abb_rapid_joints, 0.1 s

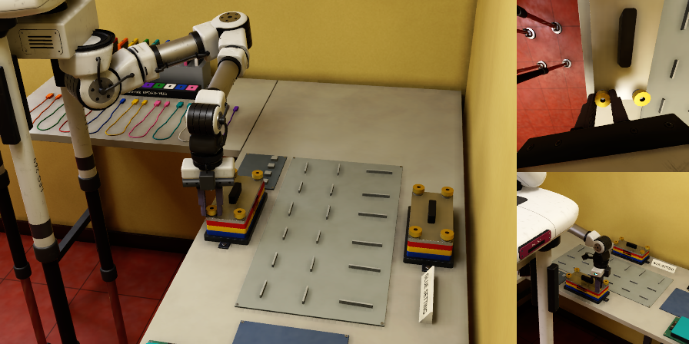R joints -40 98 95 137 88 80 167, 530 -156 74, 0 0 -100, 99 11 0, 24. Torso joints 631. Base. Camera 826 -1415 929, -13 85 -51, 99 12 -4
MoveAbsJ [-39.9,98.2,95.2,137.0,88.1,80.2,167.3], vmax, fine, tool0;
g_MoveTo 24.3;
Set_torso [630.8];
Set_base [0.0,0.0,0.0];

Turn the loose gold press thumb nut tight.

MoveAbsJ [-39.9,98.3,95.0,137.0,88.0,80.3,167.8], vmax, fine, tool0;
g_MoveTo 39.3;
Set_base [-0.1,0.0,0.0];
